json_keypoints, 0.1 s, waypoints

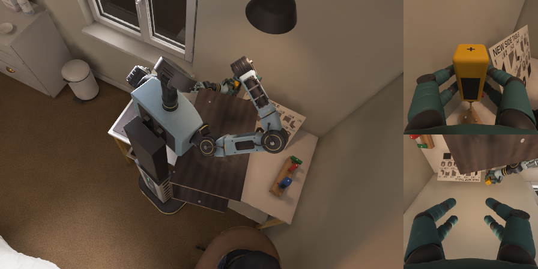R 402 -151 1459, 51 0 -86, -22 97 -13, 50, tips 19 -33 131, 19 33 131, -19 34 131, -19 -33 131. L 645 3 978, 82 -51 -27, -53 -85 -1, 34, tips 19 26 130, 19 -25 131, -19 -25 130, -19 26 130. Base. Camera -320 -436 2448, 34 23 -91, 69 -72 8
{"right": {"points": [340.9, -151.2, 1561.8, 410.0, -185.2, 1463.2, 394.7, -117.2, 1454.1], "thumb": [18.7, -33.0, 130.9], "index": [18.6, 33.5, 130.8], "middle": [-18.6, 33.8, 130.7], "ring": [-18.6, -33.4, 131.0]}, "left": {"points": [547.3, 64.0, 1011.0, 630.9, -20.1, 978.1, 659.8, 26.0, 978.6], "thumb": [18.7, 25.5, 130.3], "index": [18.6, -25.0, 130.6], "middle": [-18.6, -24.9, 130.2], "ring": [-18.6, 25.5, 130.4]}, "base": [0.0, 0.0, 0.000]}

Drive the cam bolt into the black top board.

{"right": {"points": [342.3, -150.3, 1561.8, 410.7, -184.9, 1463.0, 395.9, -116.9, 1453.9], "thumb": [18.6, -32.9, 130.7], "index": [18.6, 33.4, 130.9], "middle": [-18.6, 33.4, 130.6], "ring": [-18.6, -33.9, 131.0]}, "left": {"points": [547.7, 64.5, 1011.5, 634.7, -13.8, 978.5, 655.9, 20.0, 978.4], "thumb": [18.7, -12.7, 112.0], "index": [18.6, 28.9, 85.6], "middle": [-18.6, 28.6, 87.4], "ring": [-18.6, -27.5, 87.5]}, "base": [-0.2, 0.0, 0.000]}
